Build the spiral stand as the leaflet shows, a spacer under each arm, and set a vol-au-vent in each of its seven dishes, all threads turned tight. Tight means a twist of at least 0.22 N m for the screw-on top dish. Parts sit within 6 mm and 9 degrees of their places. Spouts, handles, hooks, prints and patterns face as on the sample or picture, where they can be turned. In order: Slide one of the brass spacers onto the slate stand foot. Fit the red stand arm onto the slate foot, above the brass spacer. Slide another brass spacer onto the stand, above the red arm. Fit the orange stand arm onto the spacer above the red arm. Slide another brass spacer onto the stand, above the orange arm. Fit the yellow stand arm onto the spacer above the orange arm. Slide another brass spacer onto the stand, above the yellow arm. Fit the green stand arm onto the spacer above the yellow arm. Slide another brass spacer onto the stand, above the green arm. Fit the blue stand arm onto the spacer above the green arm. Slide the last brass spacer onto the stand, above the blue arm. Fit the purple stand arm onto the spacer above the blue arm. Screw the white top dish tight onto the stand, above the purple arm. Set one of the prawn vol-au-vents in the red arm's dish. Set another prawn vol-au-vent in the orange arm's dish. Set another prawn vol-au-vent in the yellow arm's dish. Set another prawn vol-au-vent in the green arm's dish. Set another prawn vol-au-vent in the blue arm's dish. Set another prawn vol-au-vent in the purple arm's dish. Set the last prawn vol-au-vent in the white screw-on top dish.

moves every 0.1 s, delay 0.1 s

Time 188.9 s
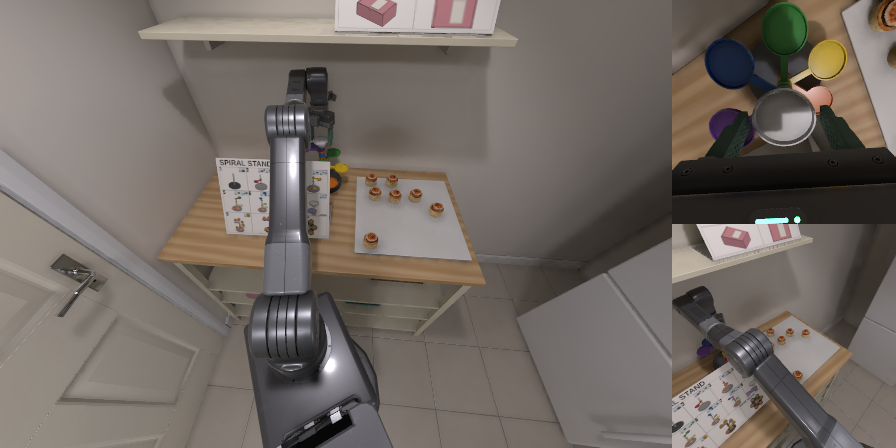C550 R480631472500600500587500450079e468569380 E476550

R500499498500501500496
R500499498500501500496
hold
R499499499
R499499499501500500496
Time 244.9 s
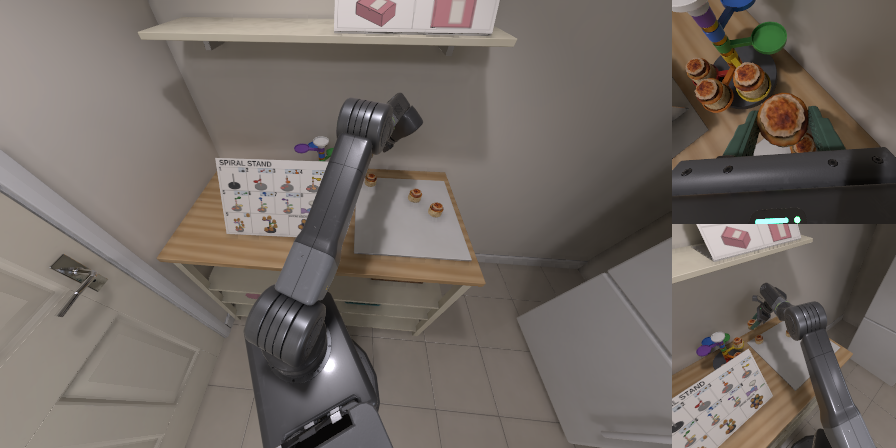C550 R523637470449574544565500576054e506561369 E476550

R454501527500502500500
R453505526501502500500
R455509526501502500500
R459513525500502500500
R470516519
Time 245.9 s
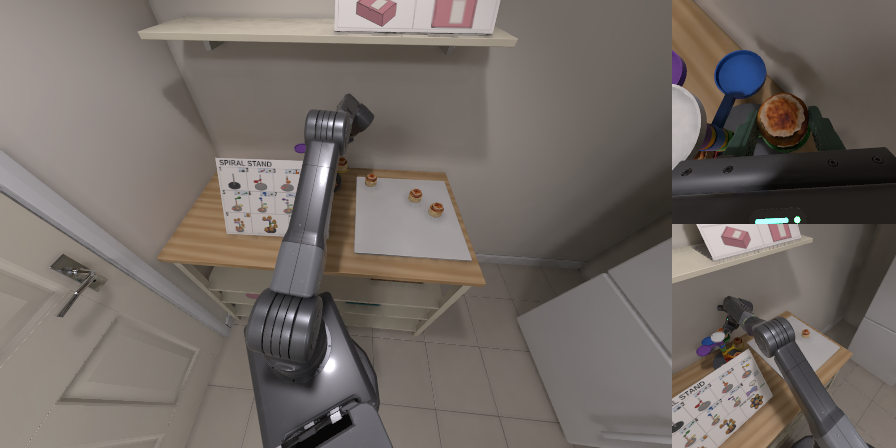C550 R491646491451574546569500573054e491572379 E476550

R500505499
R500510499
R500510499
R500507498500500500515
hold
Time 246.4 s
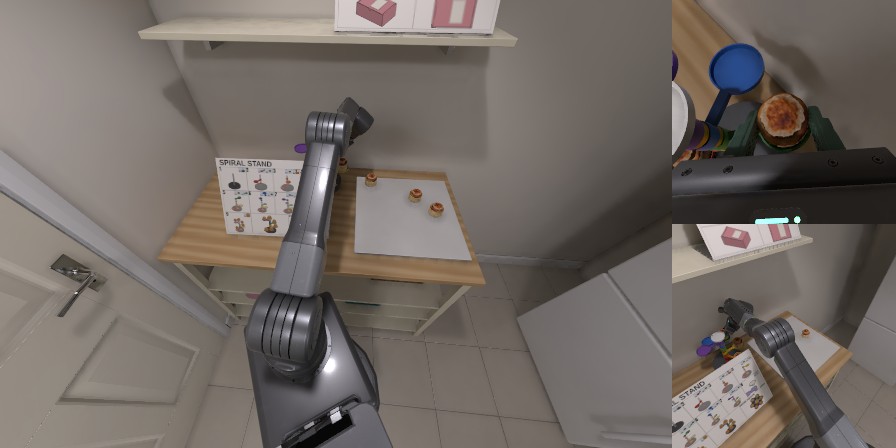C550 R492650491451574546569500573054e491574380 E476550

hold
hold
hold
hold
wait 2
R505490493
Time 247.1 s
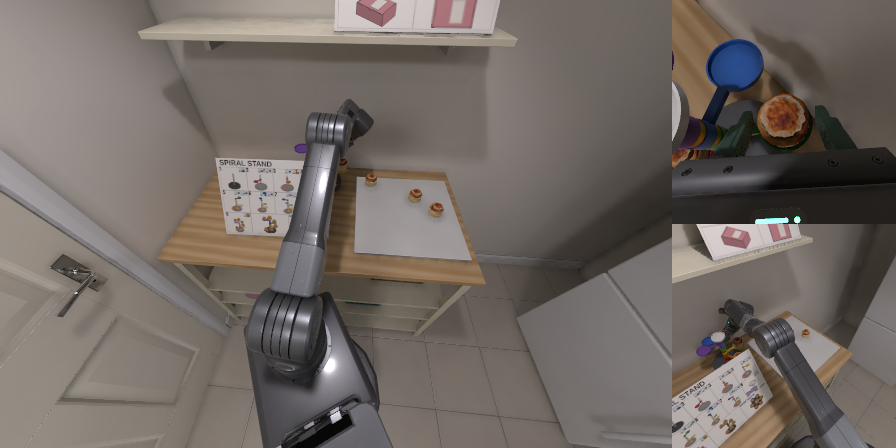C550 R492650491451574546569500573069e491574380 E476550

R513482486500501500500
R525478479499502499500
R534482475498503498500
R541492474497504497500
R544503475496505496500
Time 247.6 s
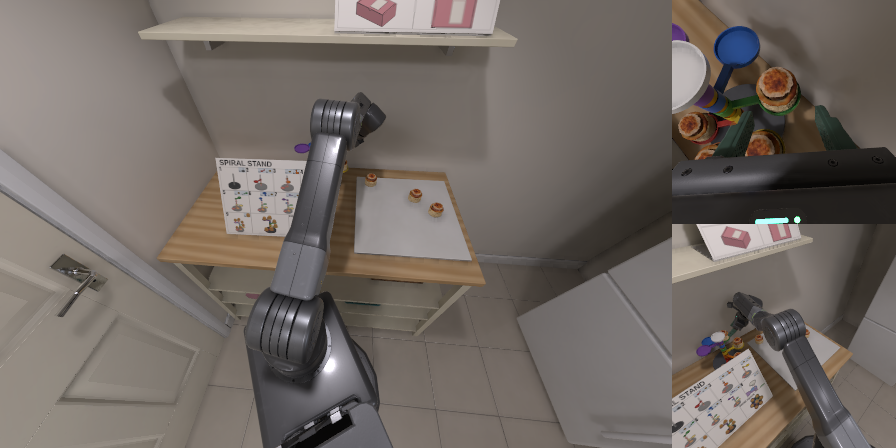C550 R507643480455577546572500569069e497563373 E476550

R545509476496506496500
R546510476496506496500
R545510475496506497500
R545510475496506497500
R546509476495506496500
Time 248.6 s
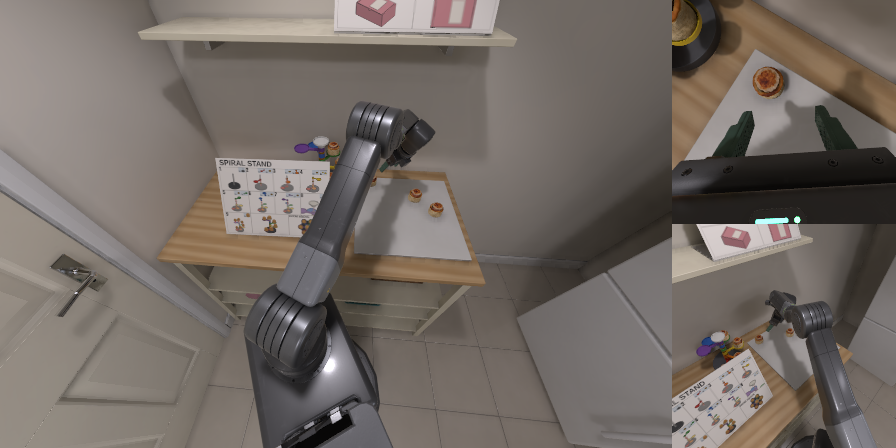C550 R558655455475588540586501551069e518564365 E476550

R546510476496506497500
R545512475496506497500
R542517477496505498500
R536522480496504498500
R527522485497503498500
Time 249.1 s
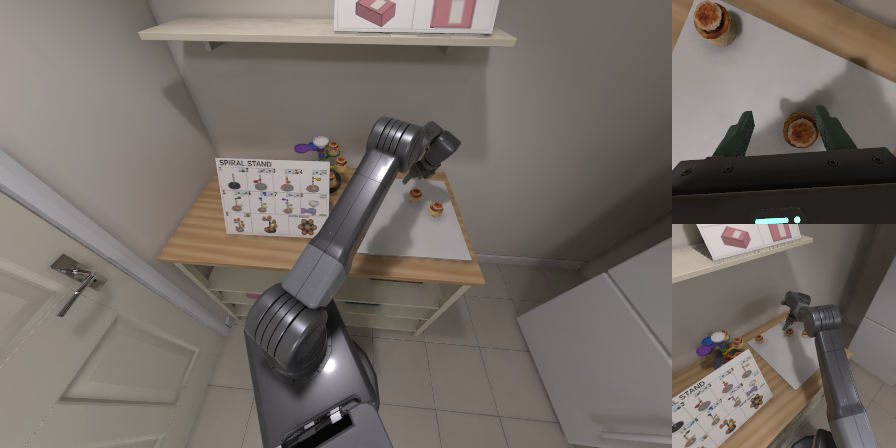C550 R583665442484592534591501542069e529572363 E476550

R516517490
R507509494
hold
hold
hold
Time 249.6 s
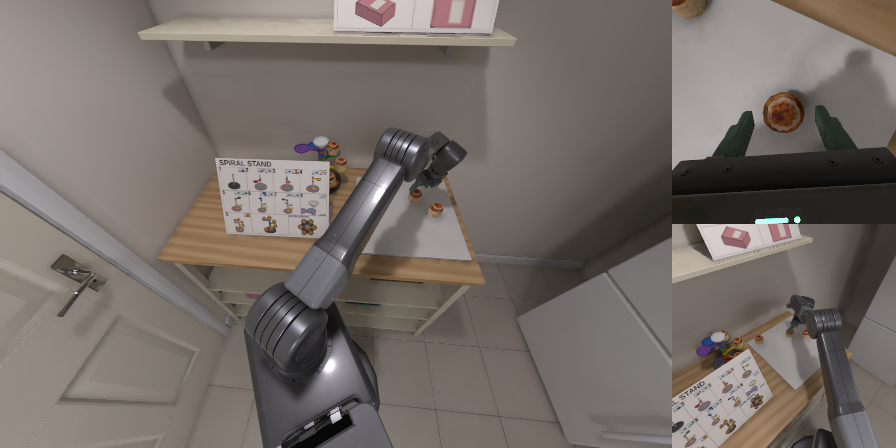C550 R586668440484593534591500541069e532575362 E476550

hold
R499507500
R498516500
R498520499
R499519499
R499515499
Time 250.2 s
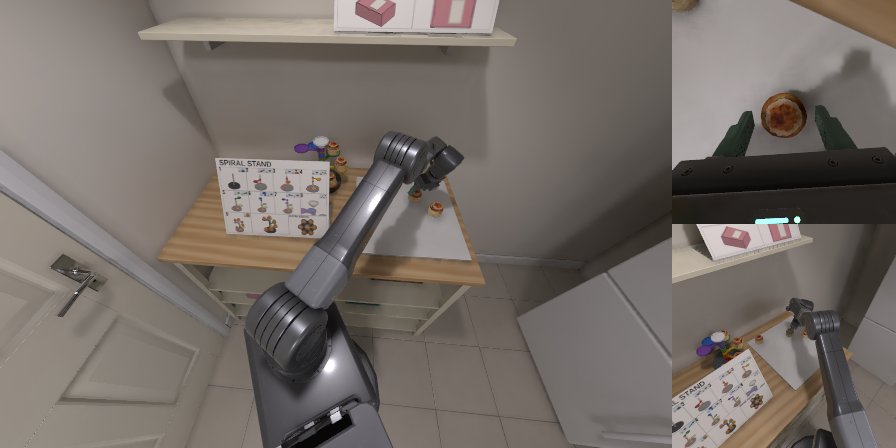C550 R586676440484593534591500541069e533580364 E476550

R499511499
R499506499
R500503499
hold
hold
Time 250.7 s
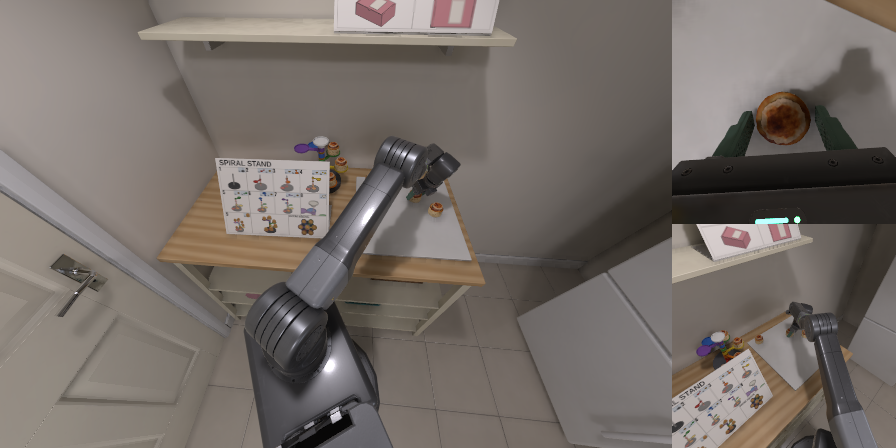C550 R586681440484593534591500541069e533582365 E476550

R499498499500500500497
hold
R499499499
R499499499500500500497
hold
R500499499500500500497
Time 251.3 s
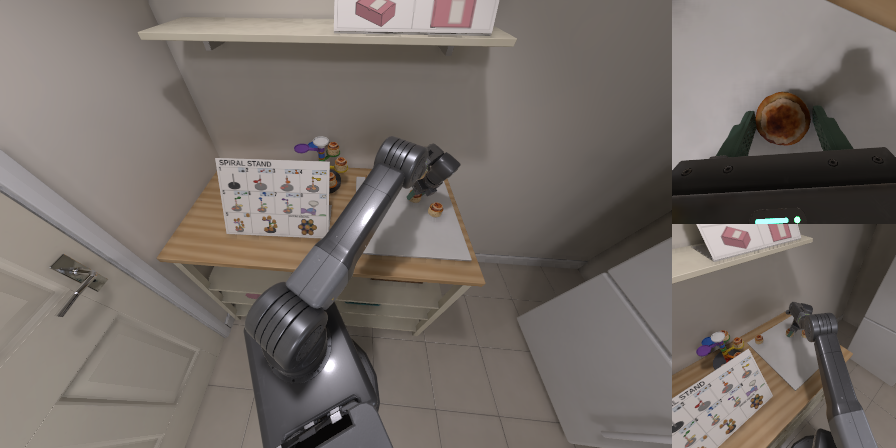C550 R586680440484593534591500541063e533582365 E476550

hold
R499499498500500500497
hold
R499499499501500500497
hold
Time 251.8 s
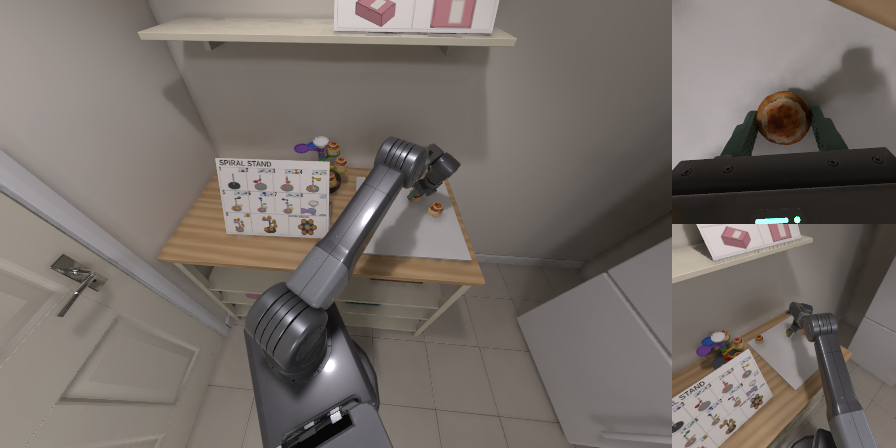C550 R586681440484593534591500541055e533582365 E476550

R500499499
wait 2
R499499499500500500497
R499499499500500500496
R499499499500500500509
R499497499500500500497
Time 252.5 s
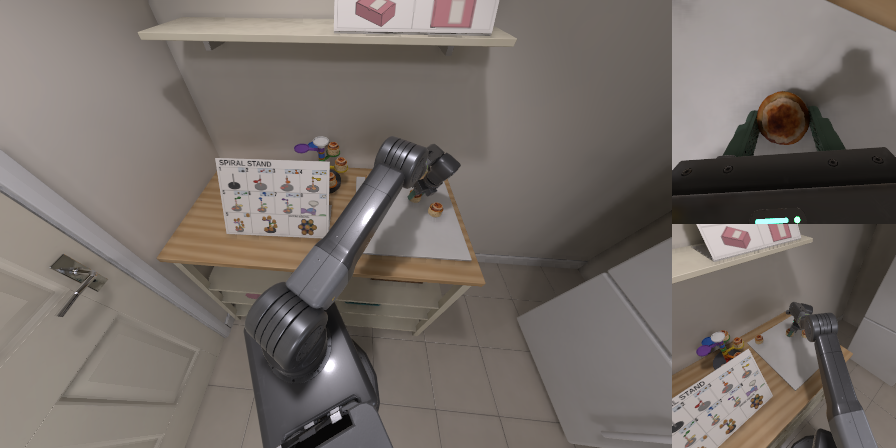C550 R586681440484593534591500541053e533582365 E476550

R499486499500500500496
R500472499500500500509
R500456499
R498445499
R494438502500500500497
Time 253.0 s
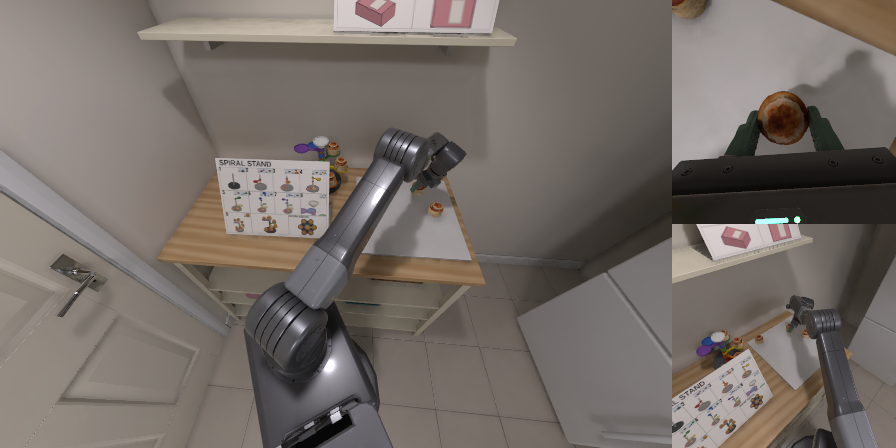C550 R586663441484593534591500541051e531572362 E476550

R488440506500500500496
R478452513501499500509
R468464519502499501500
R458475527502499501500
R453480532503500501497
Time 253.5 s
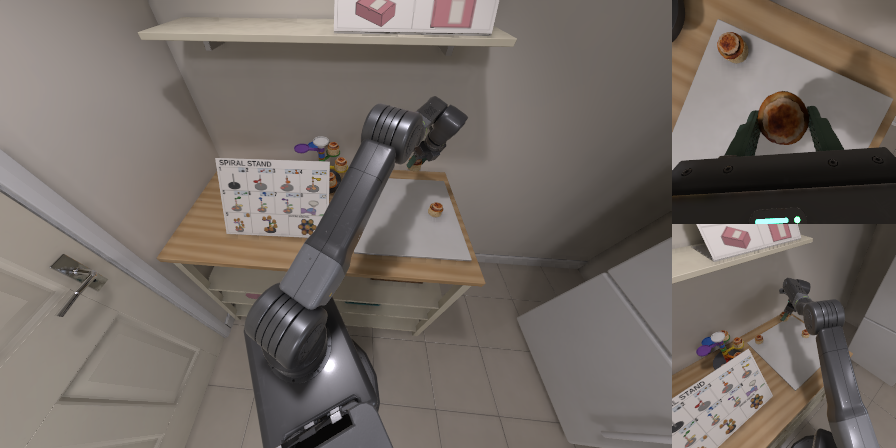C550 R572639450483592536591500542052e521561361 E476550

R450486535503500501500
R450488535503501501500
R449489535503501501509
R448488533503501502500
R446489530502502501497
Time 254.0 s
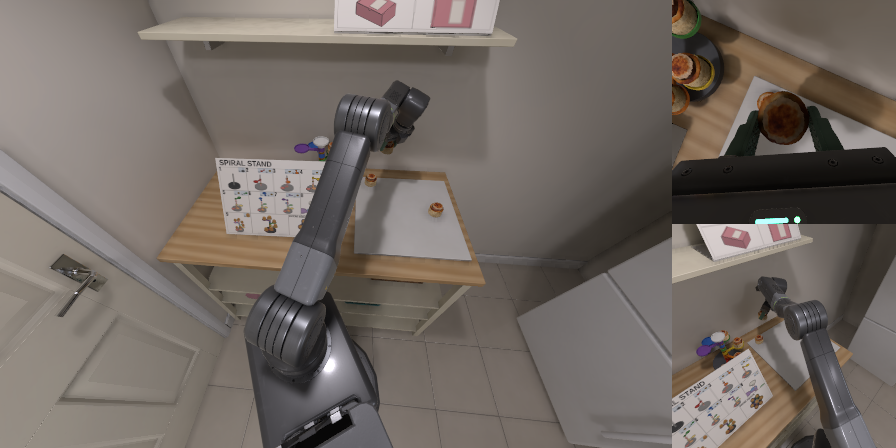C550 R541632471482589541592501540052e506560368 E476550

R445490527502502500500
R443490524501502500500
R443491521501502501509
R442491519501502501500
R442491518500502500497
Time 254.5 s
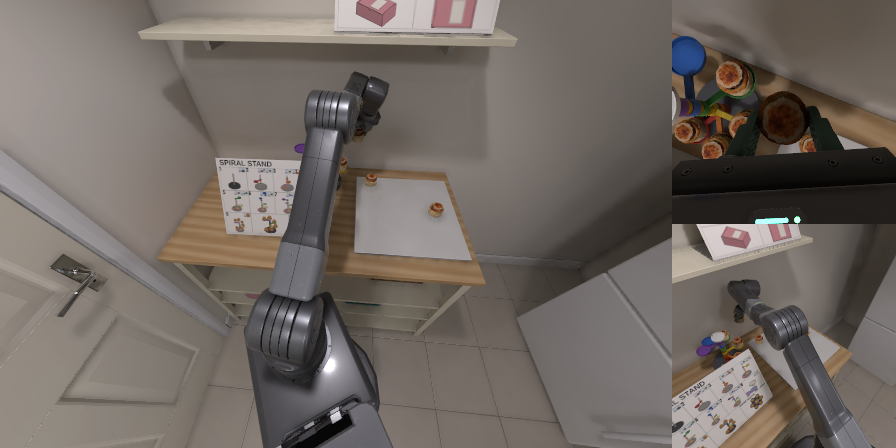C550 R513628483483589543593500537052e490559372 E476550

R441492518500502500500
R441495517499501500500
R441499514498498499509
R443506510497496498500
R453514505496495498497
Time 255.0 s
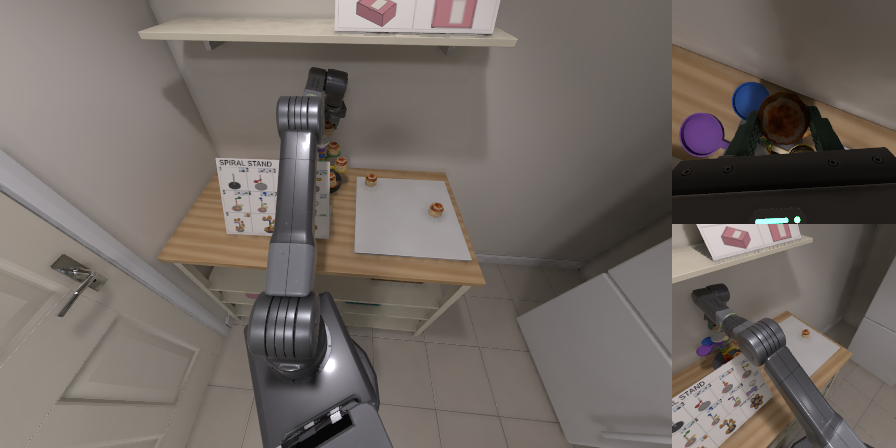C550 R481628493484590539593500538052e473565378 E476550

R467521500495494498496
R482523498497495499509
R492521498499498500500
R497513497
R499503498
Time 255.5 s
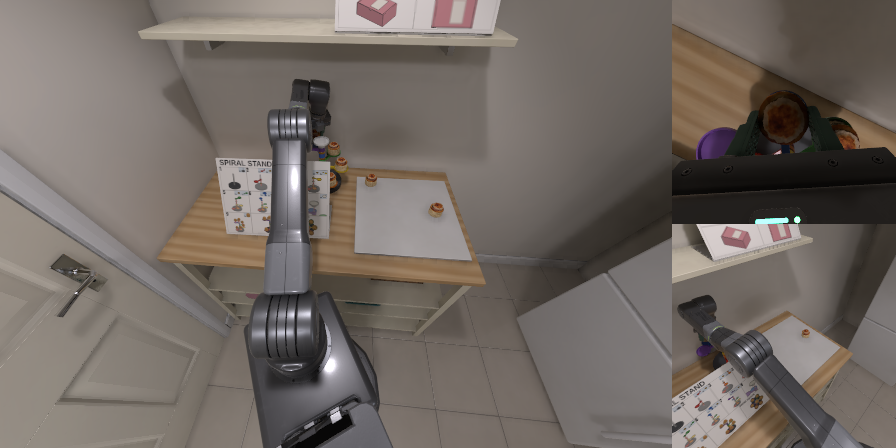C550 R471639493483593534590501543052e468572381 E476550

hold
hold
R500499499500500500509
hold
hold
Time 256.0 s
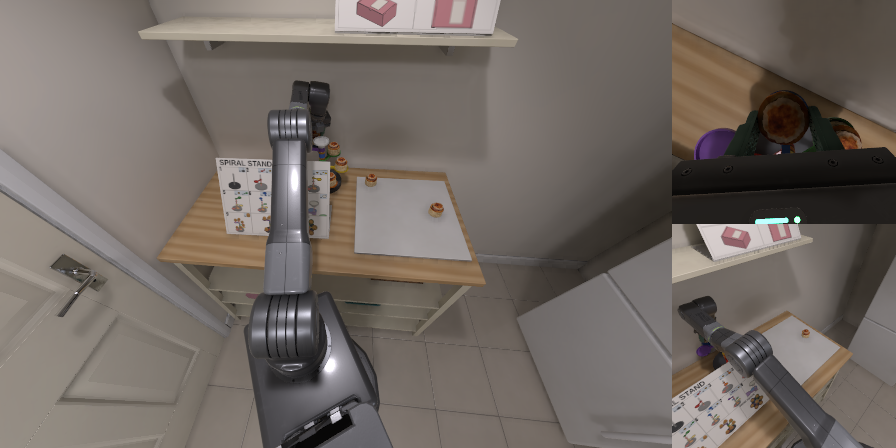C550 R471639493483593534590501543053e468572381 E476550

hold
R499503497
R499508497
R499508497
R499507498
R500504498
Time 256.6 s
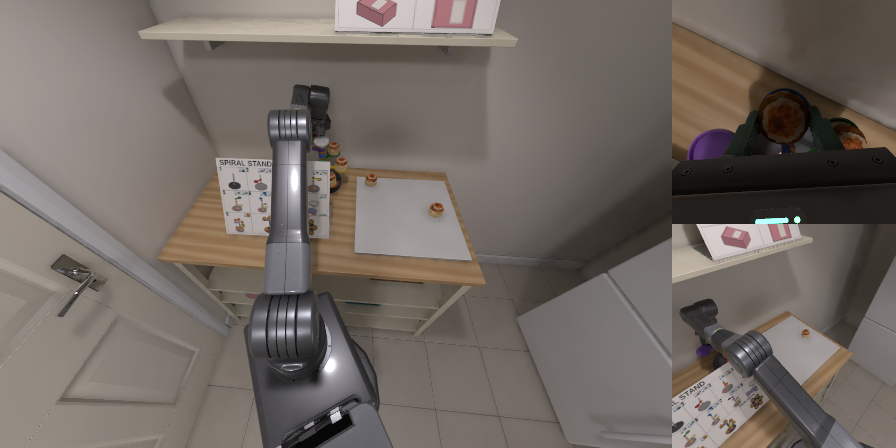C550 R471643492483593534590501543053e468572381 E476550

R500503499500500500516
hold
hold
hold
hold
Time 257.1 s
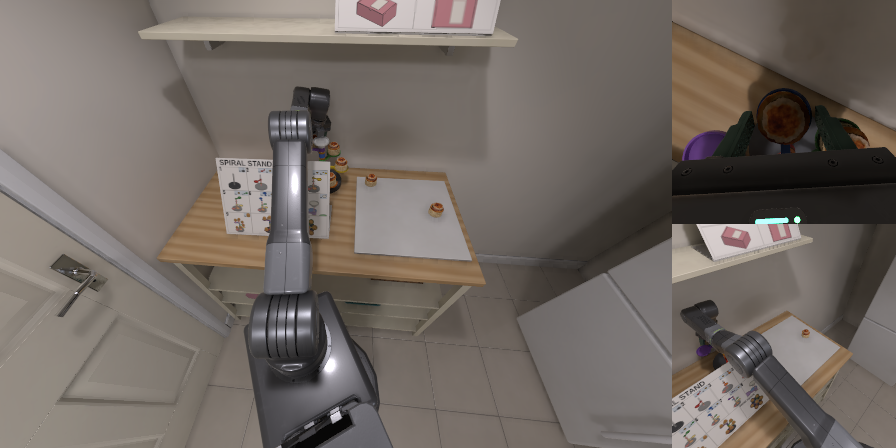C550 R471644493483593534590501543069e468573382 E476550

R499499498
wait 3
R502486494
R505473490500499500500
R508463489500498499500
R513462491500497499500
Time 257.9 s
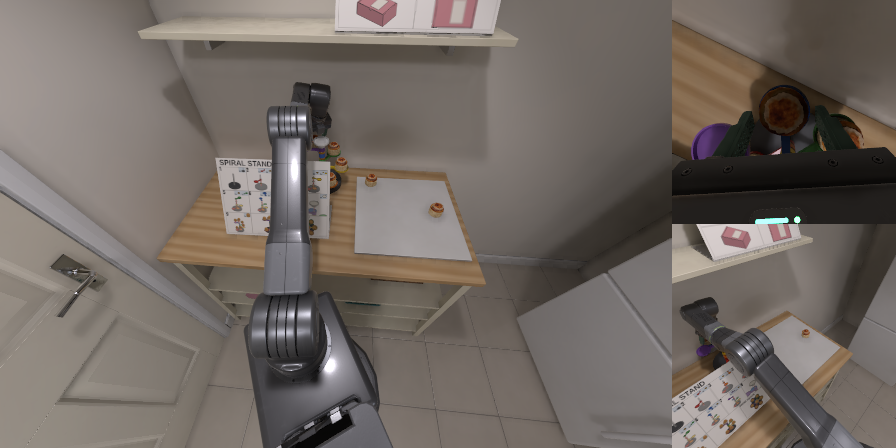C550 R472636490483593533590501544069e469566379 E476550

R524469497501498501500
R536479501503502502500
R546491499506507503500
R551497496508509503500
R551500492508505503500
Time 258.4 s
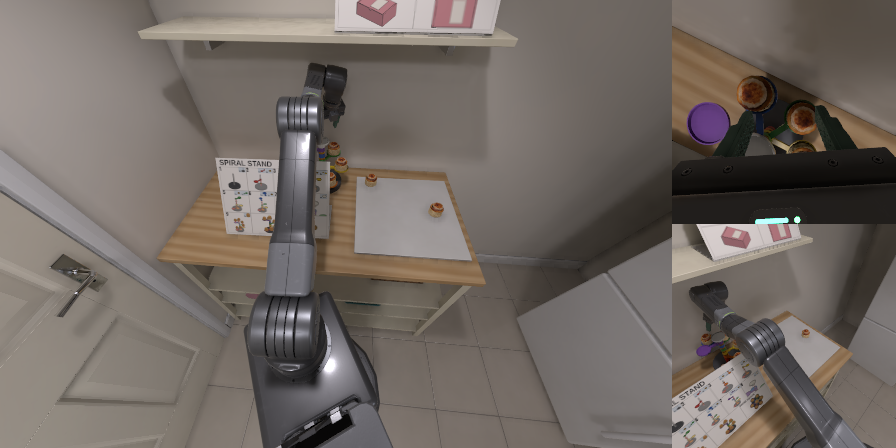C550 R494625489482589542592500539069e480560375 E476550

R546503490506498503500
R540505487503490502500
R535509483501485500500
R535514478500486499500
R538518473499490499500
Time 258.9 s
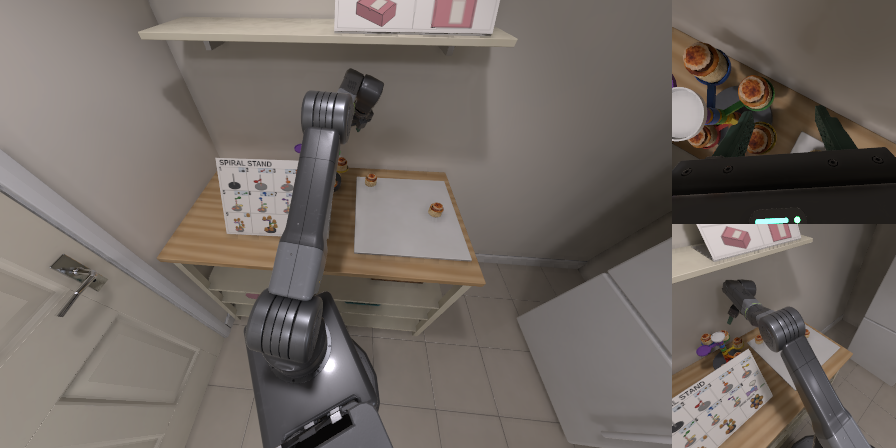C550 R514629483473586544585500552069e495560372 E476550

R538524472499493499500
R536531475499495499500
R528539481499497500500
R522546486500497500500
R515549490
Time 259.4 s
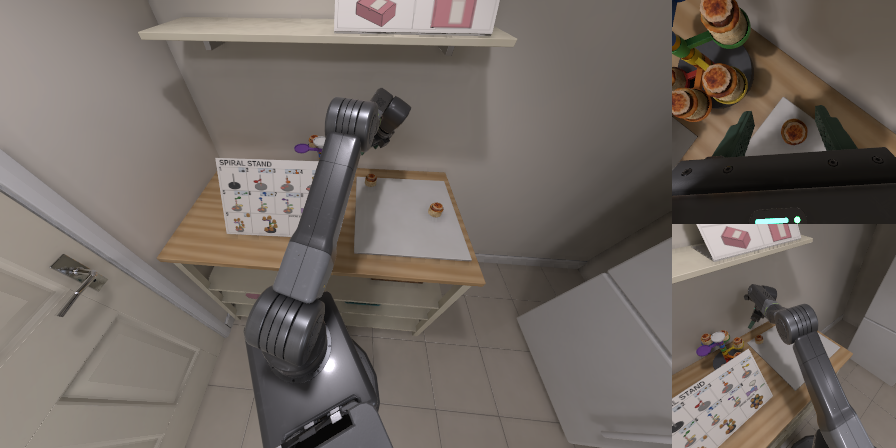C550 R533646471469587539579500561069e507565372 E476550

R510549493500499500500
R506539496500499500500
R504528497
R502513498501500500500
R500503498
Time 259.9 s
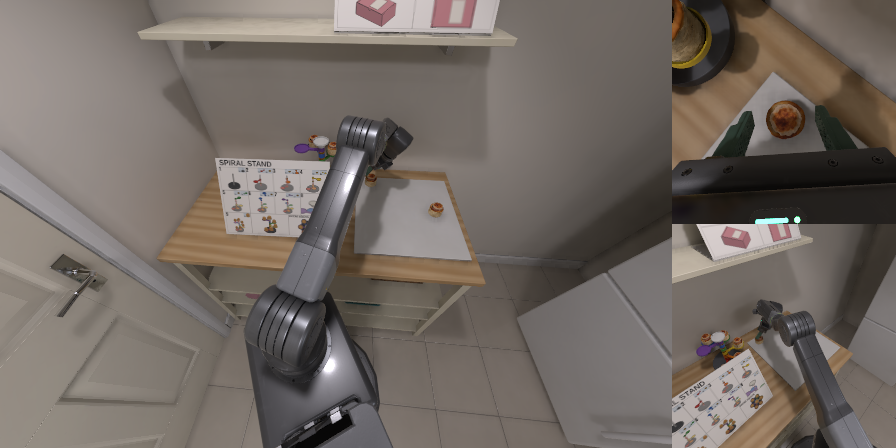C550 R538668468468587538578500563069e511575375 E476550

hold
hold
R499507499
R499516499
R499520499
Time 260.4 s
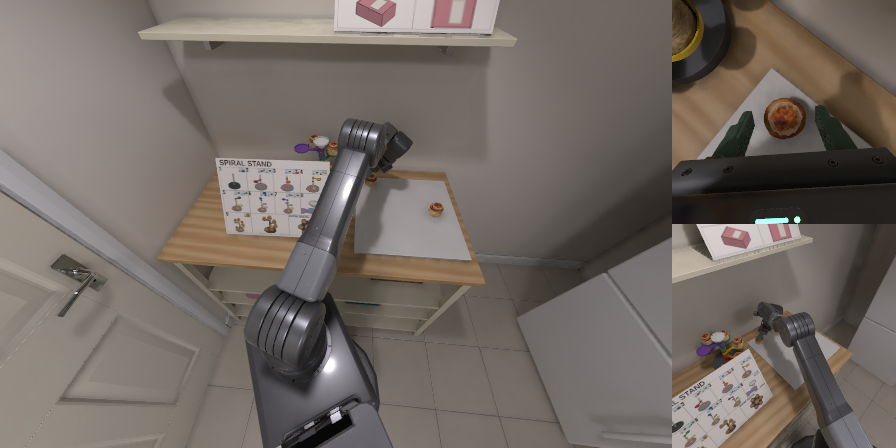C550 R538672468468587539578500563069e511577375 E476550

R499519499
R499514499
R499510499
R500506499
R500503499
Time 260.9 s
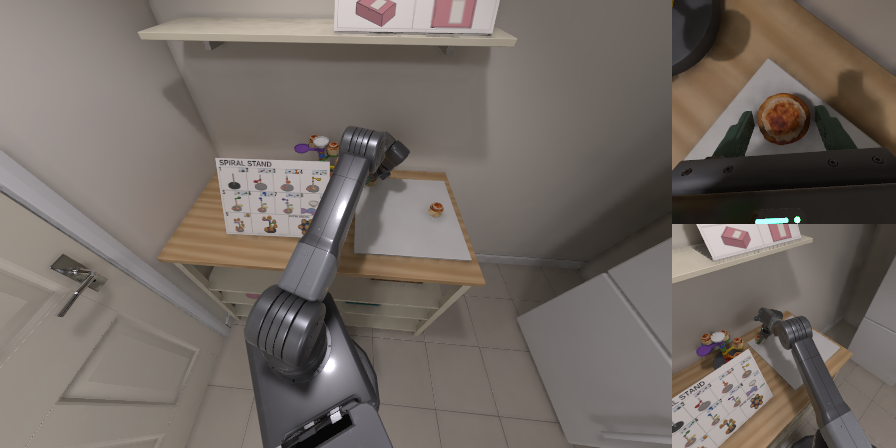C550 R538680468468587539578500563069e512582377 E476550

hold
R499499498
R499498498500500500497
hold
hold
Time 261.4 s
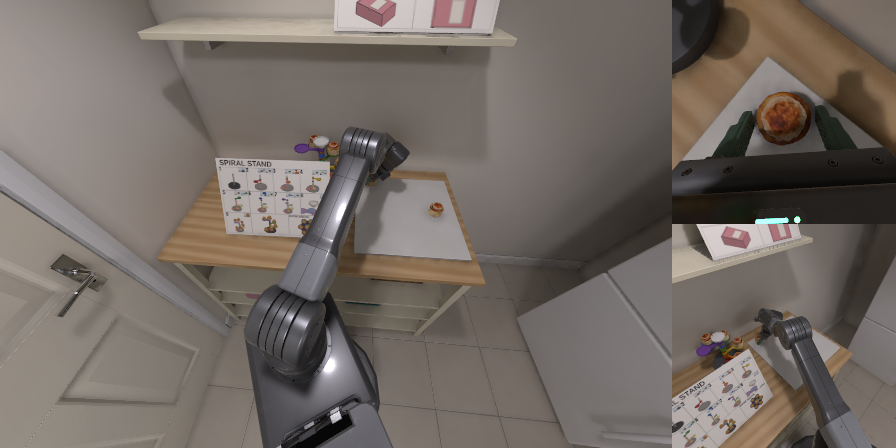C550 R538680468468587539578500563069e512582377 E476550

hold
R500499499500500500497
hold
R499499499500500500497
hold
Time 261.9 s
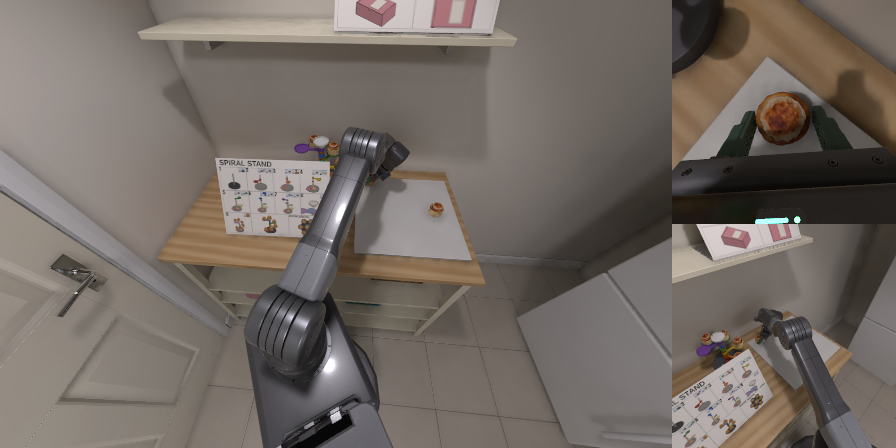C550 R538680468468587539578500563060e512582377 E476550

R499499498500500500497
R500499498
R500499499500500500497
hold
hold
